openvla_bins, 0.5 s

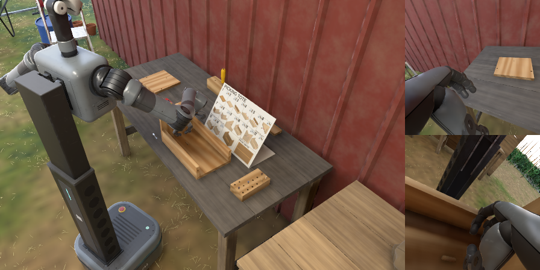R -109 -4 1806, 2 76 66, -96 19 -19, 7, tips 17 30 108, 25 63 109, 6 44 75, -13 40 67. L -732 -397 2026, 46 70 55, -21 69 -70, 64, tips 17 -6 123, 27 -87 125, 6 -87 124, -16 -87 121. Base. Camera 2048, -1 -76 -66

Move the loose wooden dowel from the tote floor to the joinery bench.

139 132 136 128 135 134 20 128 128 128 128 128 128 128 128 128 128 128 128 128 128 128 128 128 128 171 128 128 128 128 128 128 128 128 128 128 128 128 128 128 128
